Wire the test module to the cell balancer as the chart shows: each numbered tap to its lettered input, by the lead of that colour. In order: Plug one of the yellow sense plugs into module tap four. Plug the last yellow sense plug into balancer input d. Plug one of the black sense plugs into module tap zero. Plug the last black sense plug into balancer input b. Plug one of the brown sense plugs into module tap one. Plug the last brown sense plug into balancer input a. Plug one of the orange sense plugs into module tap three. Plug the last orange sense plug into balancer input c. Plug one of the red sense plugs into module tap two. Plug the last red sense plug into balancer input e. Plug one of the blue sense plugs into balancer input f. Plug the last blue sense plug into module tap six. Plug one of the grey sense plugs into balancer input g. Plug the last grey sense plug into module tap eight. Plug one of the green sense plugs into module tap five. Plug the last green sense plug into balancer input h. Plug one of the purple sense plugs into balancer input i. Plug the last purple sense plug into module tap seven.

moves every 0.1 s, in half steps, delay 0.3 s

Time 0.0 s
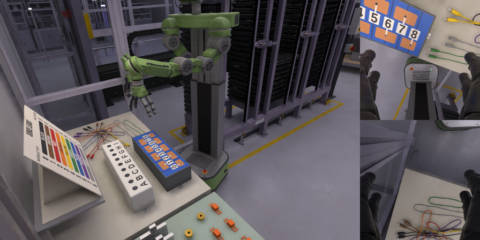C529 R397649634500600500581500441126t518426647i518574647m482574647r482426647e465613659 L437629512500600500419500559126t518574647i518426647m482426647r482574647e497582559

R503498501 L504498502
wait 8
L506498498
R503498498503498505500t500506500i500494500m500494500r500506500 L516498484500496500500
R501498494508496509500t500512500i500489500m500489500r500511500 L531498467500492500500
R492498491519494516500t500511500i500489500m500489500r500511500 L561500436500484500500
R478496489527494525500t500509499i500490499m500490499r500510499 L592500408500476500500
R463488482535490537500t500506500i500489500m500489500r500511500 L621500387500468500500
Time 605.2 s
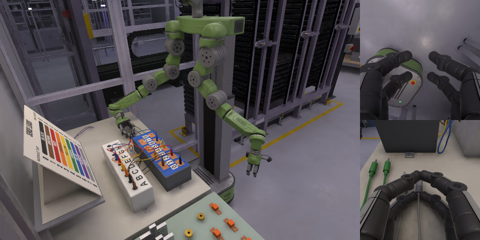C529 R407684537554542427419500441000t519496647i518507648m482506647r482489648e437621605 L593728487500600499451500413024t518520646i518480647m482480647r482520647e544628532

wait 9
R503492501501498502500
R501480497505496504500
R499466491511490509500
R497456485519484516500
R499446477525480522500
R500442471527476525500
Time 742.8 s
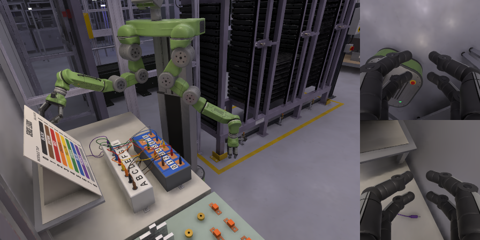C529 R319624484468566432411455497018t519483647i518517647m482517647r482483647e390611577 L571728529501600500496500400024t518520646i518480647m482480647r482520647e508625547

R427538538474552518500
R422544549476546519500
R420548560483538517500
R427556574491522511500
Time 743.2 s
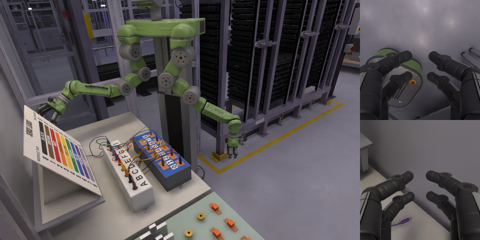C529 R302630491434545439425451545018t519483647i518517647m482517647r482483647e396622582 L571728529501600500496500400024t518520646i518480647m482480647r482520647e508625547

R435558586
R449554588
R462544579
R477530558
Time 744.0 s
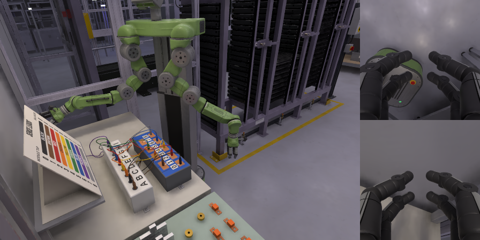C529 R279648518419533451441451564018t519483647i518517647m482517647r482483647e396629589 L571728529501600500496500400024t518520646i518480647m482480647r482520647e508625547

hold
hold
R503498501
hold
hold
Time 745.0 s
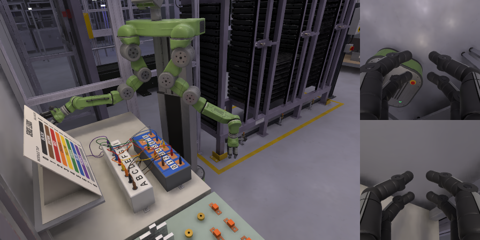C529 R279649519419533452442451565018t519483647i518517647m482517647r482483647e396629589 L571728529501600500496500400024t518520646i518480647m482480647r482520647e508625547

B523549498
B526554498
B526555498
B523550499
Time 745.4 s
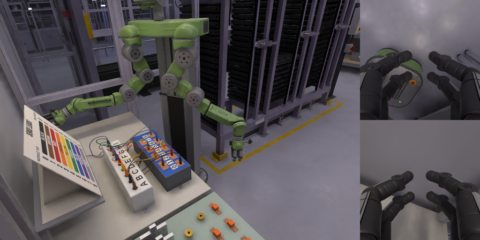C529 R286649510419532452442451565018t519483647i518517647m482517647r482483647e402629581 L578728518501600499495499400024t518520646i518480647m482480647r482520647e514625538

B519541499
B514529499
B508516499
hold
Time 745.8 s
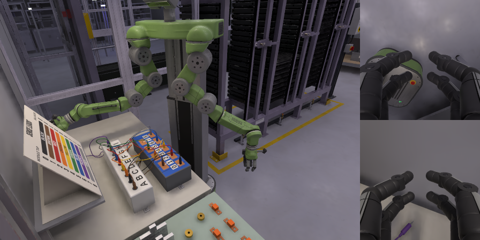C529 R300649488418532453443450565018t519483647i518517647m482517647r482483647e416629560 L593729497501600500495500400024t518520646i518480647m482480647r482520647e528625518

hold
hold
hold
hold
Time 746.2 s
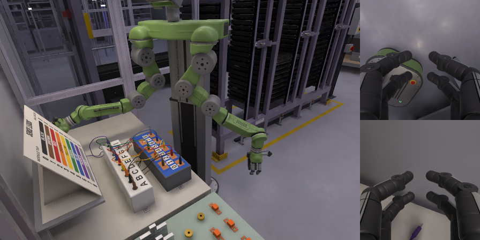C529 R303649485418532453443451566018t519483647i518517647m482517647r482483647e421629553 L595728492501600500495500400024t518520646i518480647m482480647r482520647e532625510

hold
hold
hold
hold
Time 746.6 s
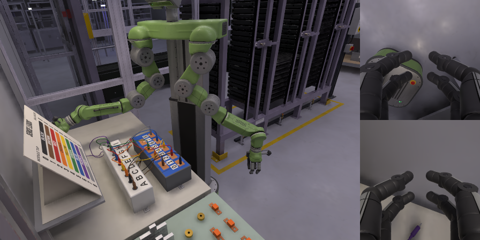C529 R303649484418532453443451565018t519483647i518517647m482517647r482483647e421629553 L596728492501600500495500400024t518520646i518480647m482480647r482520647e532625510

R502500506498504497500
R504502509494508495500
R503514515488516489500
R500532524481524484500
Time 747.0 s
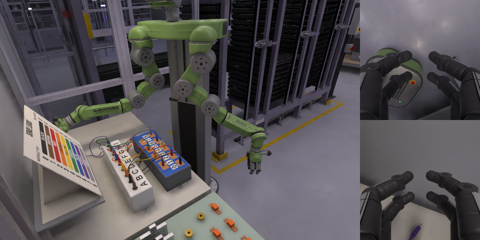C529 R303649485418532453443451566018t519483647i518517647m482517647r482483647e421629553 L596728492501600500495500400024t518520646i518480647m482480647r482520647e533625510

R497550534476532480500
R494560541472536478500
R492568542469536480500
R491568540469536483500
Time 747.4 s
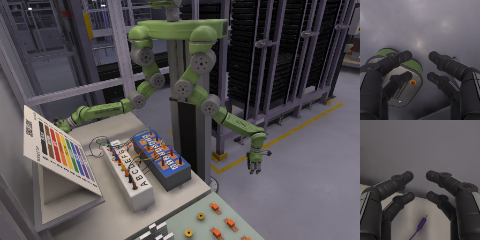C529 R303655489415536462450466580018t519483647i518517647m482517647r482483647e422630553 L596728492501600500495500400024t518520646i518480647m482480647r482520647e532625510

R492566537473532485500
R491556533475526488500
R493542525483518493500
R495528513491512497500
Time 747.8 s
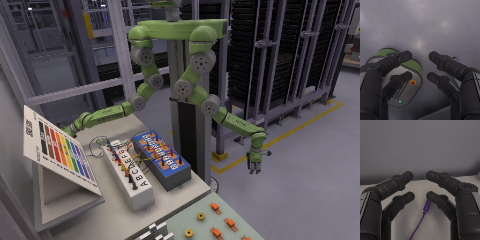C529 R301668497412541474466488593018t519483647i518517647m482517647r482483647e422633553 L596728492501600500495500400024t518520646i518480647m482480647r482520647e532625510

R499512506
hold
R501498502
hold
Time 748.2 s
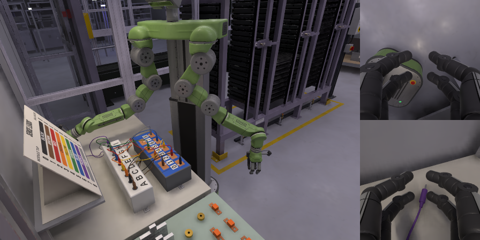C529 R300676501412542480478500597018t519483647i518517647m482517647r482483647e420636553 L595728492501600500495500400024t518520646i518480647m482480647r482520647e532625510

R501500502e497486499 Le506490498
R501510502499500498500e496488498
R499518503e496498498
R501532504
R499532503
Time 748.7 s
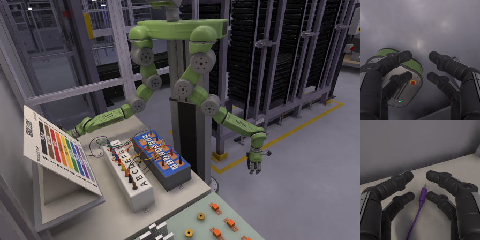C529 R300676501412542480478500597018t519483647i518517647m482517647r482483647e420634552 L595728492501600500495500400024t518520646i518480647m482480647r482520647e533623510

R501526502
R501518502
hold
hold
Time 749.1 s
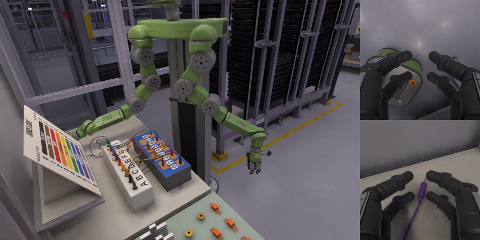C529 R300682502412543480478500597018t519483647i518517647m482517647r482483647e419636552 L596728492501600500495500400024t518520646i518480647m482480647r482520647e533624510

Rm500499500
R501502502t500506500i500495500m500495500r500505500
hold
Rt500506500i500495500m500494500r500506500
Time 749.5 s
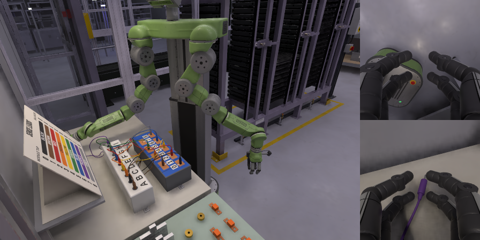C529 R300684502412542480478500597018t519483647i518517647m482517647r482483647e419637552 L596728492501600500495500400024t518520646i518480647m482480647r482520647e533624510

Rt500506500i500495500m500494500r500506500
Rt500506500i500495500m500494500r500506500
Rt500505500i500495500m500493500r500506500
Ri500495500m500496499r500503499
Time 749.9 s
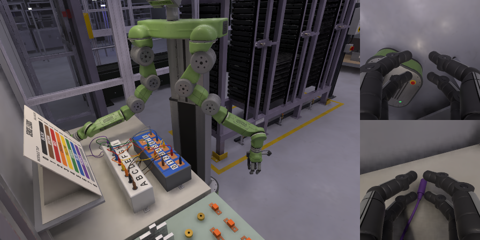C529 R300684502412542480478500597006t519490647i518512647m482513647r482488647e419637552 L596728492501600500495500400024t518520646i518480647m482480647r482520647e533624510

Rt500503498i500496498m500494497r500505497
Rt500506497i500492496m500489495r500510495
Rt500504498i500496497m500493497r500507497
Ri500496498m500493497
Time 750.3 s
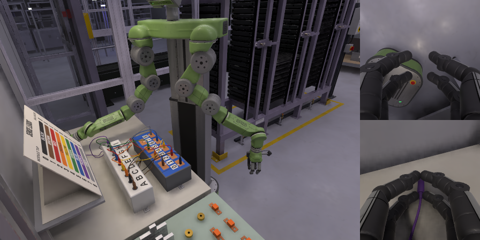C529 R300684502412542480478500597000t519494647i518508647m482511648r482491648e419637552 L596728492501600500495500400024t518520646i518480647m482480647r482520647e533624510

Rt500502499r500505498
Rt500498499i500500499m500498498r500501499
Rt500493500i500505500m500502499r500496500
Rt500492501i500506501m500503500r500495500
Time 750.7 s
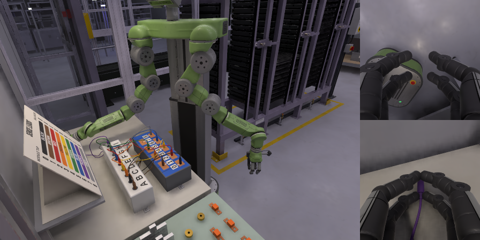C529 R300684502412542480478500597000t519495647i518508646m482510647r482492647e419637552 L596728492501600500495500400024t518520646i518480647m482480647r482520647e533624510

Rt500494501m500504500r500495500
Rt500497500r500495500
hold
Ri500501500m500503501r500496501
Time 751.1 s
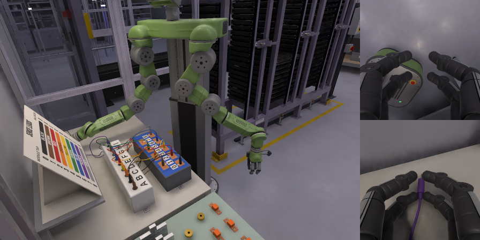C529 R300684502412542480478500597008t519488647i518512647m482512646r482489646e419637552 L596728492501600500495500400024t518520646i518480647m482480647r482520647e533624510

Rt500505500i500494500m500497501r500503501
hold
Rt500505500i500494499m500495500r500505500
Rt500505500i500494500m500494500r500506500
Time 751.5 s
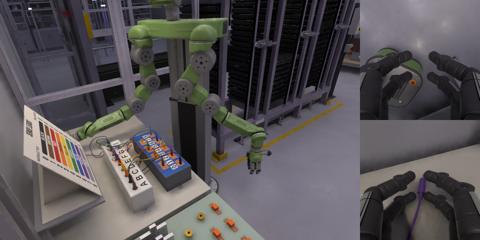C529 R300684502412542480478500597010t519487647i518513647m482513646r482486647e419637552 L596728492501600500495500400024t518520646i518480647m482480647r482520647e533624510

Rt500505500i500496500m500494500r500506500
Rt500502499i500499499m500498499r500502499
Rt500503498i500495497m500494497r500506497
hold
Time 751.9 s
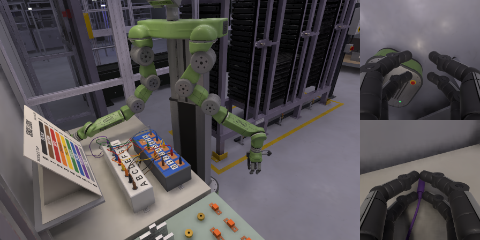C529 R300684502412542480478500597000t519493647i518507648m482510648r482490648e419637552 L596728492501600500495500400024t518520646i518480647m482480647r482520647e533624510

hold
Rt500504498i500492497m500491497r500508497
Rt500508496i500488494m500487494r500513494
Rt500509496i500486493m500485493r500514493
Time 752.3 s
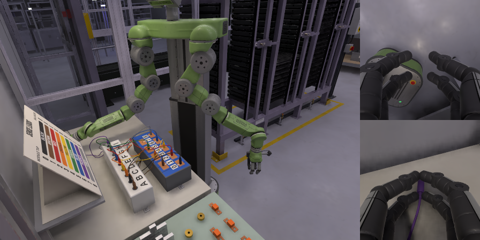C529 R300684502412542480478500597000t519494646i518506647m482509647r482490647e419637552 L596728492501600500495500400024t518520646i518480647m482480647r482520647e533624510

Ri500487494
hold
R500502500
Rr500513494
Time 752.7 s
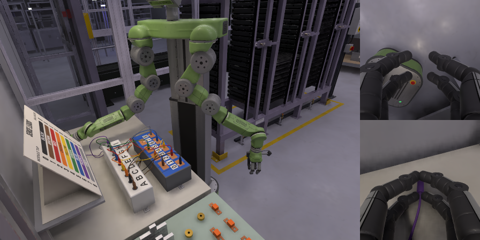C529 R300684502412542480478500597000t519494646i518505646m482509647r482491646e419637552 L596728492501600500495500400024t518520646i518480647m482480647r482520647e533624510

R501492502
R501480502
R498456501
R498436501
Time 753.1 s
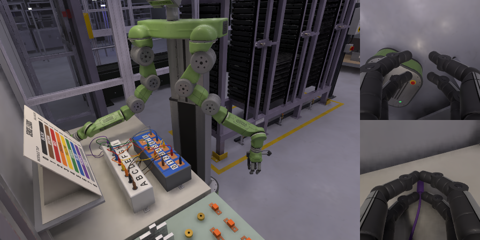C529 R300684502412543480478500597000t519494646i518505646m482509647r482491646e419637552 L596728492501600500495500400024t518520646i518480647m482480647r482520647e533624510

R501418502
R501408502
R500410500
R500420500
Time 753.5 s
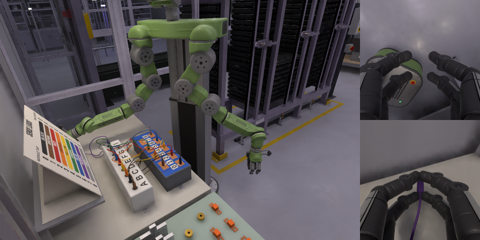C529 R299674502412543480478500597000t519494646i518505646m482509647r482491646e420635553 L595728492501600500495500400024t518520646i518480647m482480647r482520647e533624510

R500442500
R498460501
R501482502
R501492502
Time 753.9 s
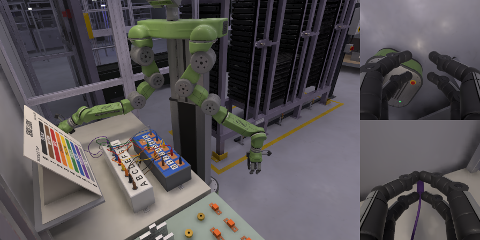C529 R300657502412543480477500597000t519494646i518505646m482509647r482491646e421630554 L596728492501600500495500400024t518520646i518480647m482480647r482520647e533624510

hold
hold
R497488499500504500500
R495478496499506498500
R498468489500492490500
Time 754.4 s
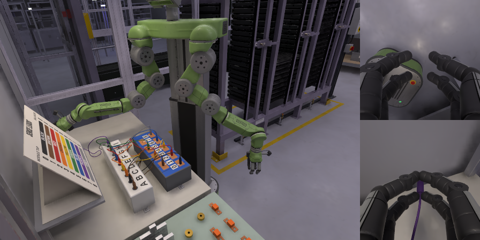C529 R300653502412543480478500597000t519494646i518505646m482509647r482491646e421629553 L596728492501600500495500400024t518520646i518480647m482480647r482520647e533624510

R504466485505474482500
R516466484509456477500
R525470483510444476500
R531472481513440476500
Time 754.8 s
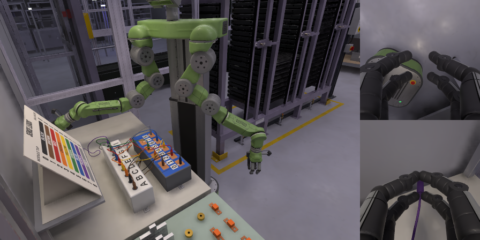C529 R299649500414547477475501597000t519494646i518505646m482509647r482491646e419626553 L595728492501600500495500400024t518520646i518480647m482480647r482520647e533624510

R532474480516438477500
R534478482517436479500
R535478481519436482500
R538480481520436484500
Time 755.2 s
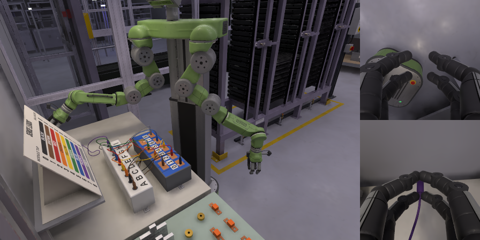C529 R304644496433560456445500584000t519494646i518505646m482509647r482491646e415621553 L596728492501600500495500400024t518520646i518480647m482480647r482520647e533624510

R541482482523436484500
R544482482524438489500
R545482481523438491500
R548484481525438495500
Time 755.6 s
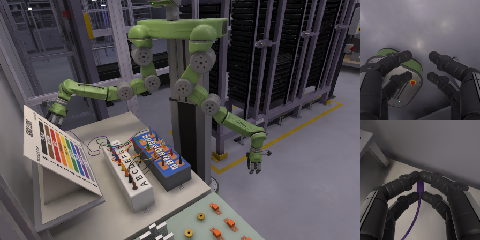C529 R312640491465574442414499552000t519494646i518505646m482509647r482491646e405613552 L595728492501600500495500400024t518520646i518480647m482480647r482520647e533624510

R549486483527438496500
R552486484526438499500
R552486484526438502500
R555486484525436505500
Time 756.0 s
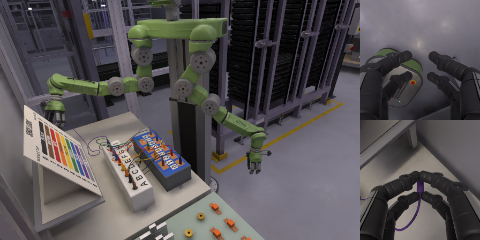C529 R323637487497586449400499504000t519494646i518505646m482509647r482491646e394601545 L595728492501600500495500400024t518520646i518480647m482480647r482520647e533624510

R556488486525438507500
R557488487522438511500
R558490489521438512500
R559490491517438515500e528498473 Le500498500
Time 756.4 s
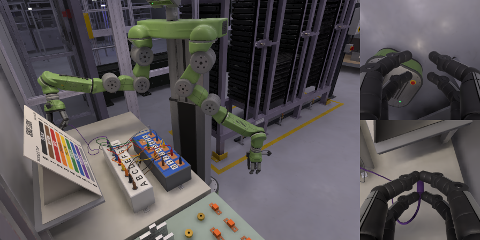C529 R333635484513593465406500466000t519494646i518505646m482509647r482491646e392595540 L595728492501600500495500400024t518520646i518480647m482480647r482520647e533624510

R559492491516440516500
R559492494514440517500
R559492494514440520500
R560494495511438519500
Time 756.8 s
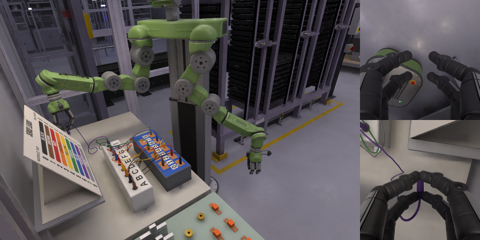C529 R345633482515598485430499429000t519494646i518505646m482509647r482491646e396592534 L596728492501600500495500400024t518520646i518480647m482480647r482520647e533624510

R561496497509440520500
R560496500505440521500
R560496500502440520500
R560498500502440520500
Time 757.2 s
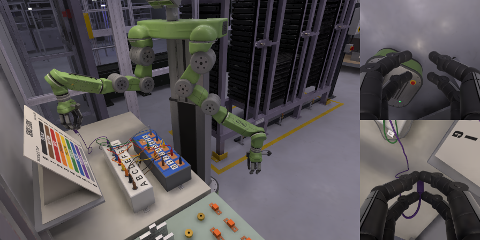C529 R356632480504600498467499405000t519494646i518505646m482509647r482491646e406594533 L596728492501600500495500400024t518520646i518480647m482480647r482520647e533624510

R560500500499440520500
R560500500496440519500
R562502501494440519500
R564504502490438517500
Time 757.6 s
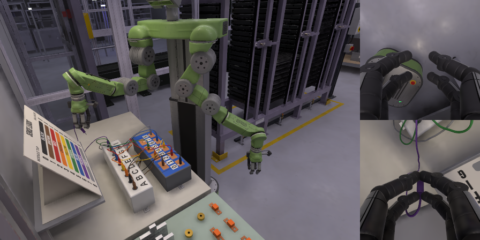C529 R368631480488599498511500401000t519494646i518505646m482509647r482491646e417602536 L596728492501600500495500400024t518520646i518480647m482480647r482520647e533624510

R567506502489438515500
R574504502489440512500e541530556
R582504502488440511500e545512569
R594504506488444508500e538514566 Le500496500
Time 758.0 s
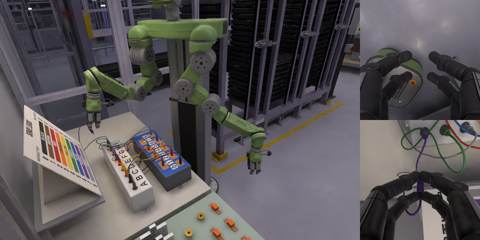C529 R381631479477596486552500415000t519494646i518505646m482509647r482491646e427615543 L596728492501600500495500400024t518520646i518480647m482480647r482520647e533624510

R606508512493446505500
R600510521496444501500
R583518528497440499500
R555524530499442498500
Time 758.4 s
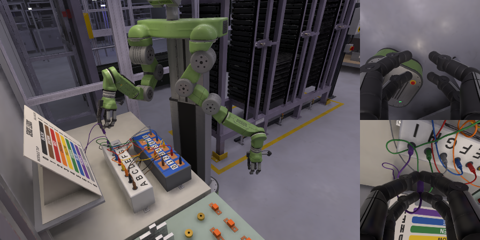C529 R401632479479592466585500448000t519494646i518505646m482509647r482491646e437622559 L596728492501600500495500400024t518520646i518480647m482480647r482520647e534623510

R533524526499448498500
R517520517499464498500
R510516510499478498500
R503510505
